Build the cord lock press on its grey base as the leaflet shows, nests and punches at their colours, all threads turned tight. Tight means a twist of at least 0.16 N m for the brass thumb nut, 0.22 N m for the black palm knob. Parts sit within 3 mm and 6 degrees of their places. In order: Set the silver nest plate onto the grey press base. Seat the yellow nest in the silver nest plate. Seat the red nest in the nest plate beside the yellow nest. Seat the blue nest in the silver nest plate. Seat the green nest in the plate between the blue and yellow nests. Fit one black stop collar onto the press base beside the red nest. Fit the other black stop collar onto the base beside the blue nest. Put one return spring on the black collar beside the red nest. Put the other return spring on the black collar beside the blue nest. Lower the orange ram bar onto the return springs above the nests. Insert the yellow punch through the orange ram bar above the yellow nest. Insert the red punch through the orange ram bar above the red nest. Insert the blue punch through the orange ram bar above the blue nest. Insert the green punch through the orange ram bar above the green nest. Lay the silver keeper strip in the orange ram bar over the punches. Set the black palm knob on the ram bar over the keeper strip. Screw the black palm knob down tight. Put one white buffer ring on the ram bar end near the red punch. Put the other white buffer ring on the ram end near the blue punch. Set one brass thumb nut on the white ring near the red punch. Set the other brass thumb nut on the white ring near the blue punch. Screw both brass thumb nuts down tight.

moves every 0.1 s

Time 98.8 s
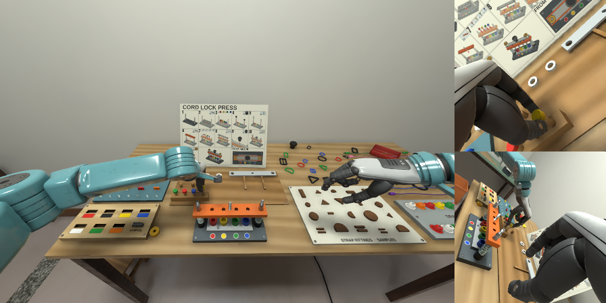C536 R567575310465593514415462536025t515519624i515575625m506544574e635546233 L476606343501600500501500400005t515469624i516442625m507456565e407559291 E500535

L502479499
L510472495e506484506
L519465491e514480509
L529469484e522483511
L535478477
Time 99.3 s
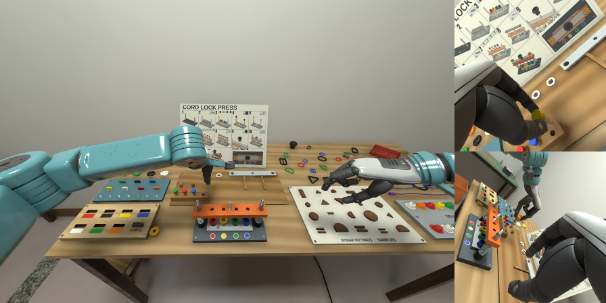C536 R567575310465593514415462536025t515519624i515575625m506544574e635546233 L485591338501600500501500400005t515468624i516442625m507456563e413551294 E500535

L533483469
L526484463
L517488458e515491504
L510492459e509483503
L505500471e505487502
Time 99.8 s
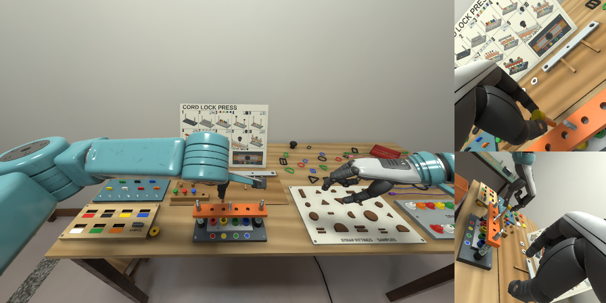C536 R567575310465593514415462536025t515519624i515575625m506544574e635546233 L496585318501600501501501400005t515469624i516442625m507456563e423545297 E500535

L502508484499500500500e503498501
L501508494
hold
L500500500
hold
hold
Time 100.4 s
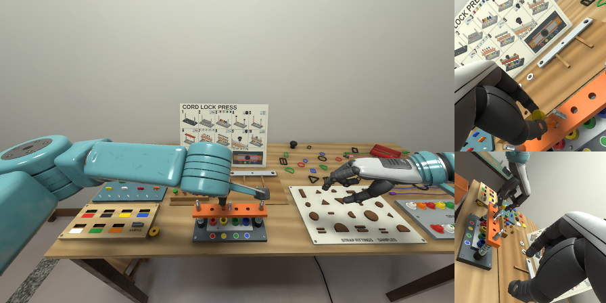C536 R567575310465593514415462536025t515519624i515575625m506544574e635546233 L496587315501600500501500400005t515468624i516442625m507456563e423545297 E500535

L500500501498500500500
L500500502497500501500
L500500502
L500501501
L500503500
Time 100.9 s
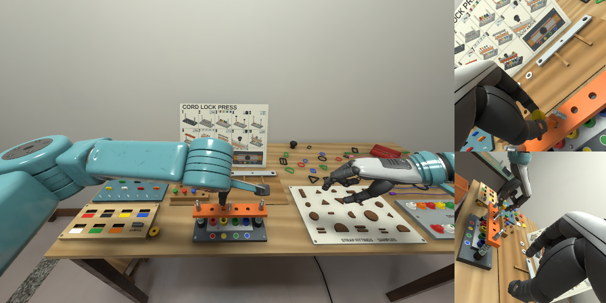C536 R567575310465593514415462536025t515519624i515575625m506544574e635546233 L496587316500600497501497400005t515468624i516442625m507456563e424545298 E500535

L500505500
L500505500
L500505500
L500505500
L500505500t502491498m500499500
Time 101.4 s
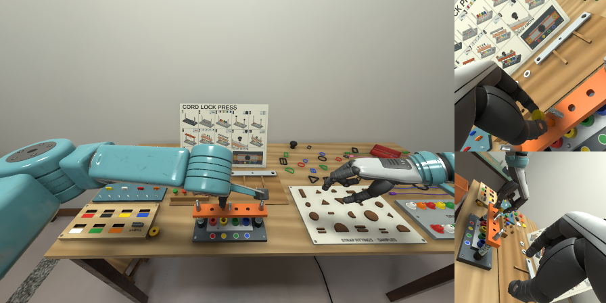C536 R567575310465593514415462536025t515519624i515575625m506544574e635546233 L496590316500600497501497400005t515468624i516442625m507456563e423546297 E500535

L500505500
L500506500
L500506500
L500505500
L500505500
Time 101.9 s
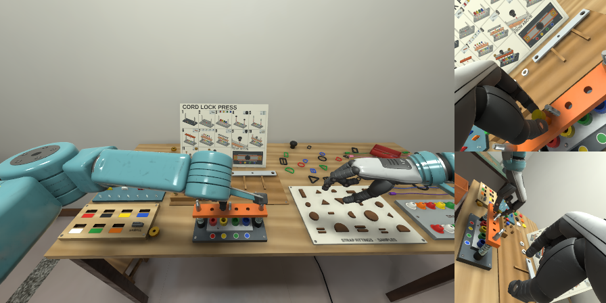C536 R567575310465593514415462536025t515519624i515575625m506544574e635546233 L496593316500600497501497400005t516468624i516441625m507455563e423548297 E500535

L500505500
L500505500
L500505500
L500505500
L500505500
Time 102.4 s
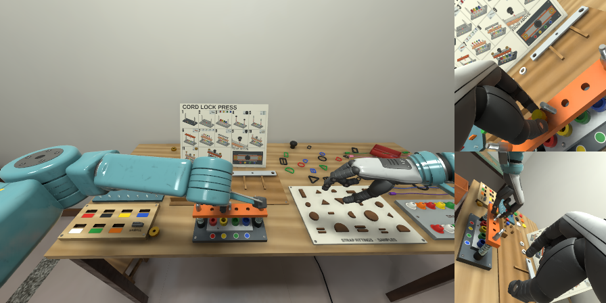C536 R567575310465593514415462536025t515519624i515575625m506544574e635546233 L496595316500600497501497400005t516468624i516441625m507455563e423550297 E500535

L500505500
L500505500
L500503500
L500500500
hold
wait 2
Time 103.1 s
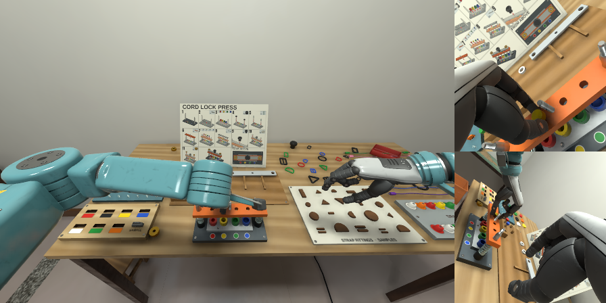C536 R567575310465593514415462536025t515519624i515575625m506544574e635546233 L496597316500600497501497400005t516468624i516442625m507455563e423551297 E500535

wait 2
Li501508498
L500501499t500496499i501504499
Lt500501500i500500499
L500501499i500499500
L500500499t500502500i500499500
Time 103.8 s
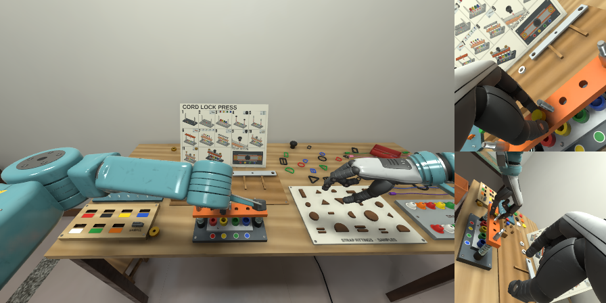C536 R567575310465593514415462536025t515519624i515575625m506544574e635546233 L496597316500600497501497400007t516470624i516440625m507455563e423551297 E500535

Lt500502500i499498500
L500498499t500503500i499497500
L500490500t500506500i500490500m500500503
L500481502t500505500i500491500m500501507
L496476507t499503500i500494500m500501504
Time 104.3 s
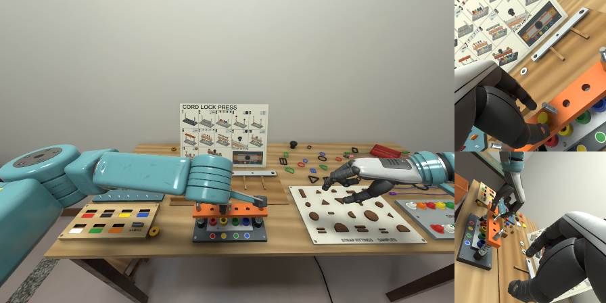C536 R567575310465593514415462536025t515519624i515575625m506544574e635546233 L496593316500600497501497400017t516475625i515432625m507455566e423549297 E500535

L491477515m499501507
L483491526501500500500
L476507534m500500505
L470520535m500500502
L466524532501500499500e470510488
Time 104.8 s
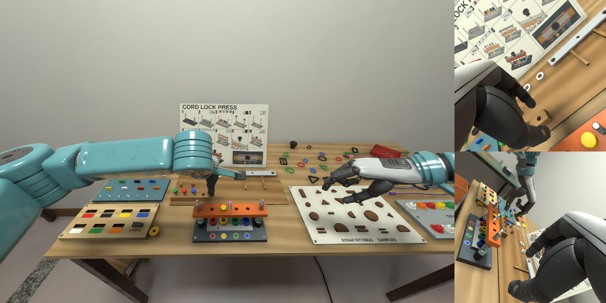C536 R567575310465593514415462536025t515519624i515575625m506544574e635546233 L486591329500600498501498400018t515476625i515430625m506457573e414548295 E500535

L462525526m500500501e468510486
L460525522e469511484
L458525518e470511482
L459523515501500500500e471509481
L467519511e478507485
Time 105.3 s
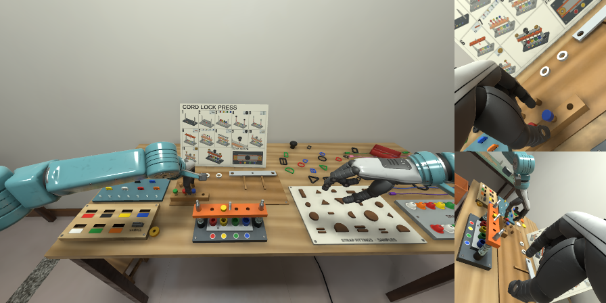C536 R567575310465593514415462536025t515519624i515575625m506544574e635546233 L465604341501600499501499400018t515476625i515430625m506457574e398554286 E500535

L477513507
L489506503
hold
L500500500
hold
L500501500t500497500i500503500
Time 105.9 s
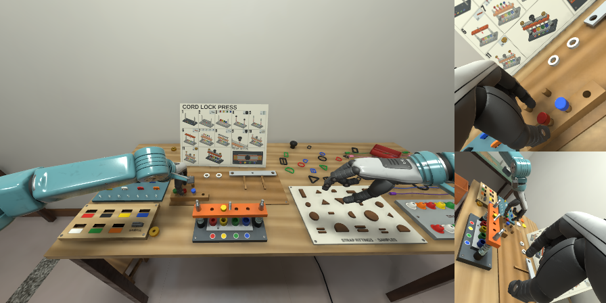C536 R567575310465593514415462536025t515519624i515575625m506544574e635546233 L459607342501600499501499400018t515476625i515430625m506457574e394555283 E500535

L500504500t500494500i500505500
L501508501i500505500
L501509501t500495500i500505500
L500508500t500496500i500505500
Lt500496500i500505500
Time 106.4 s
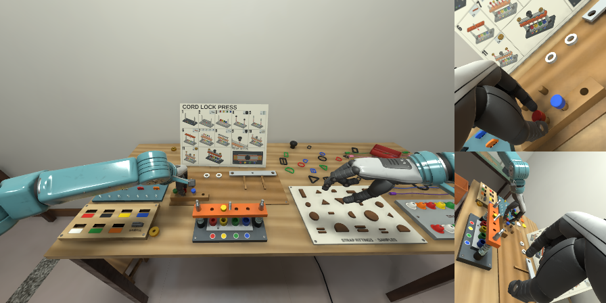C536 R567575310465593514415462536025t515519624i515575625m506544574e635546233 L459611342501600499501499400008t515469625i515436626m506457574e394556283 E500535

Lt500495500i500506500
Lt500497500i500504500
Lt500496499i501504499m500500499
Lt500492497i501508497m500500497
Lt501492497
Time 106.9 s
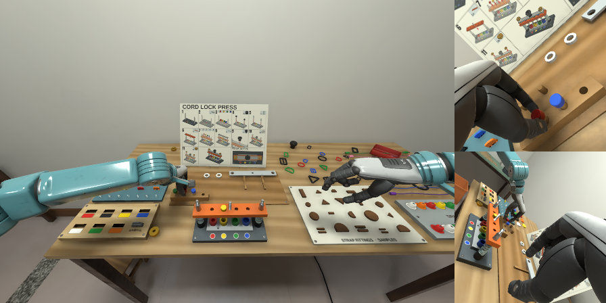C536 R567575310465593514415462536025t515519624i515575625m506544574e635546233 L459611342501600499501499400004t515467625i516440626m506456573e394557283 E500535

Lt501490497i502510497m500500497
Lm500500497
Lm500500497
Lt501490497i501510497m500500497
Lt501489497m500500497
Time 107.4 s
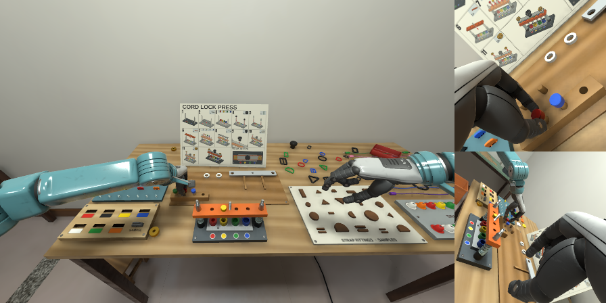C536 R567575310465593514415462536025t515519624i515575625m506544574e635546233 L459611342501600499501499400004t515467624i516440626m507456569e394557283 E500535

L500496500m500500497
L500492500m500500497
L500488500
L500485500500499500500m500500497
L500481500500498500500
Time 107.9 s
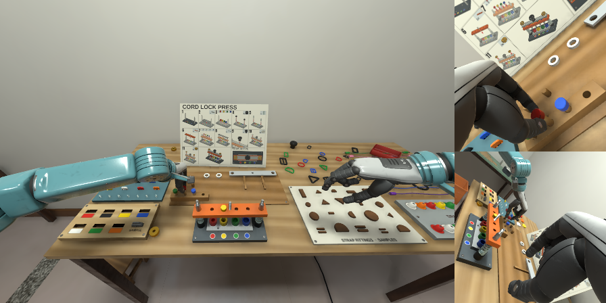C536 R567575310465593514415462536025t515519624i515575625m506544574e635546233 L459606342501600500502500400004t515467624i516440626m507456564e394555283 E500535

L503478498500497500500
L511472490500493500500e508485508
L519467482500490500500
L527470474500490501500
L532476469500491501500
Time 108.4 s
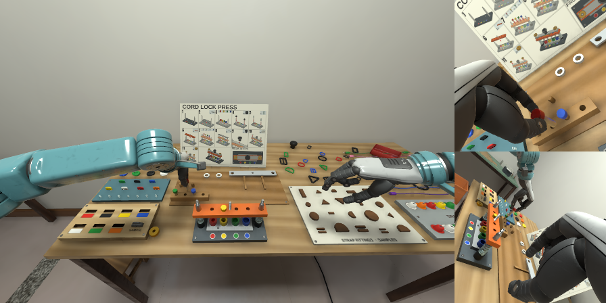C536 R567575310465593514415462536025t515519624i515575625m506544574e635546233 L466592335501600500514500401004t515467624i516440626m507456563e400548288 E500535

L535482467500492500500
L536485466499492500500e536484517
L535489466499492500500e538473515
L532493469500492500500e538467511
L522501478500492500500e530477507
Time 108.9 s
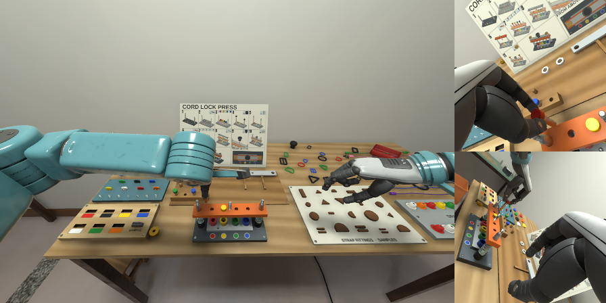C536 R567575310465593514415462536025t515519624i515575625m506544574e635546233 L485585318501600500529500404004t515467624i516440626m507456563e418538296 E500535

L512505489500493500500e520489504
L504505496499495500500e509497502
Le502498500
hold
hold
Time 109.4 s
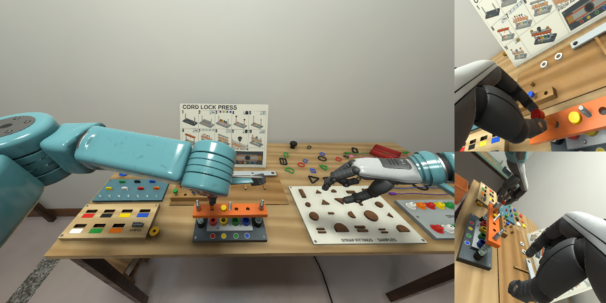C536 R567575310465593514415462536025t515519624i515575625m506544574e635546233 L488587315500600500536500407004t515467624i516440626m507456563e424535297 E500535

hold
hold
L500500500501501499500
L501500500502500499500e501494499
L500501500e501492499
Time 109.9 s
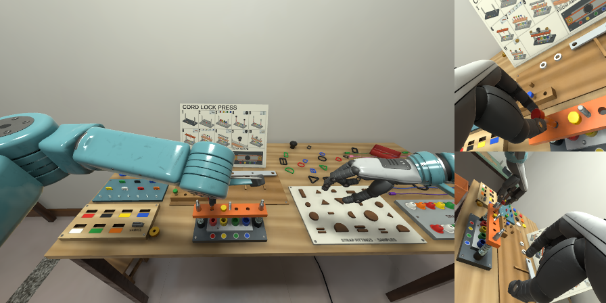C536 R567575310465593514415462536025t515519624i515575625m506544574e635546233 L488587315501600501535500406004t515467624i516440626m507456563e424534297 E500535

L500502500501500500500e501492499
L500504500e502493499
L500504500e502493499
L500505500e502494499
L500505500e502494499
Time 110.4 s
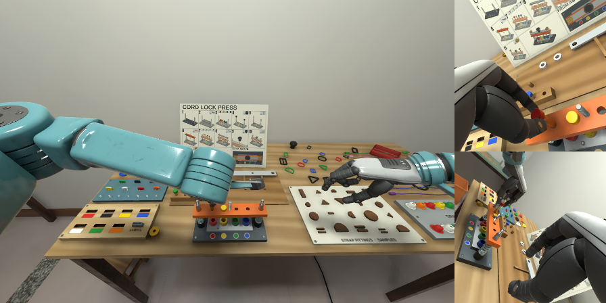C536 R567575310465593514415462536025t515519624i515575625m506544574e635546233 L488589315501600502536501407004t515467624i516440626m507456563e424530296 E500535

L500505500e501497500
L500505500e502499500
L500505500e500503501
L500505500e499504501
L500506500e500504501
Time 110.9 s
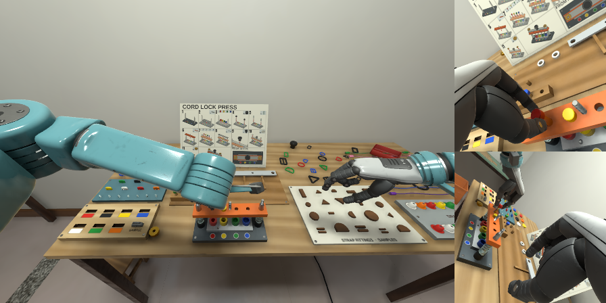C536 R567575310465593514415462536025t515519624i515575625m506544574e635546233 L488591315501600502536501407004t515467624i516440626m507456563e425530296 E500535

L500505500
L500505500
L500505500
L500505500
L500506500
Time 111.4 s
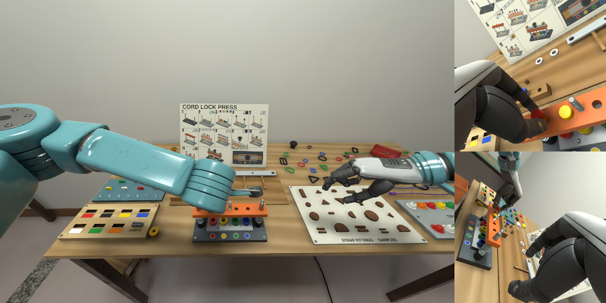C536 R567575310465593514415462536025t515519624i515575625m506544574e635546232 L488594315501600502536501407004t515467624i516440626m507456563e425531297 E500535

L500506500
L500505500
L500504500
L500505500
L500504500
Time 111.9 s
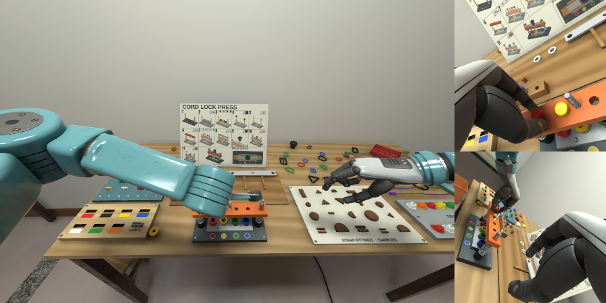C536 R567575310465593514415462536025t515519624i515575625m506544574e635546233 L488597315501600502536502407004t515467624i516440626m507456563e425533297 E500535

L500500500
hold
hold
hold
hold
Lt502490498i502511497m500499500
